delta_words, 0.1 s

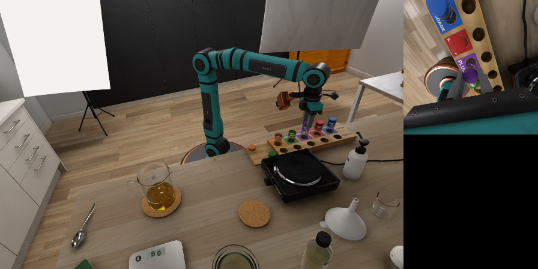R 415 591 826, 0 100 0, 5 0 -100, 31. Base. Camera 1603, -7 59 81, 99 12 0

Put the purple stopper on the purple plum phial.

R down 2 away 1 tipaway 0 close 31 B500500500
